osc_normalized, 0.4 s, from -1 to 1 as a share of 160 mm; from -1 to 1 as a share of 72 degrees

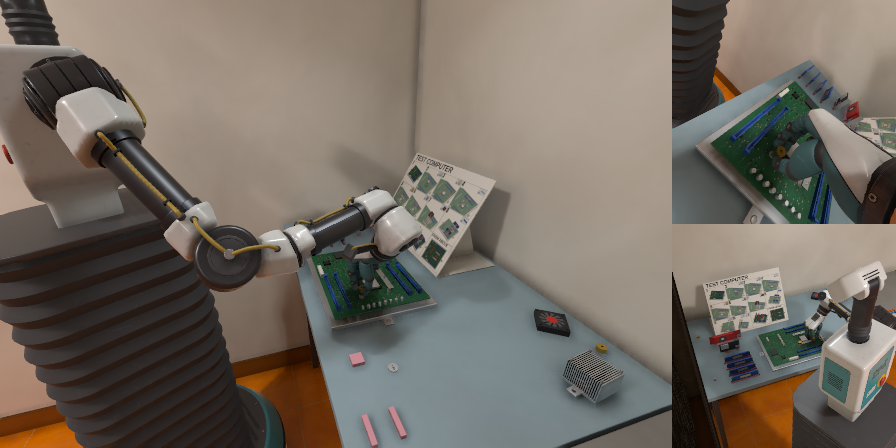R 422 -370 56, 1 3 -100, 19 98 4, 12, tips 15 31 125, 25 58 126, 7 59 126, -10 41 66, -21 39 60. Base. Camera -21 -825 510, 58 71 -41, 76 -65 -6

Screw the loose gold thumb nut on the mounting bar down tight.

[-0.009, 0.001, 0.001, -0.002, 0.001, -0.541, 1.00, 0.012, 0.098, -0.032, -0.010, -0.035, -0.018, 0.002, -0.046, -0.019, 0.000, 0.000, -0.027, 0.005, 0.000, -0.020, 0.000, 0.000, 0.000]
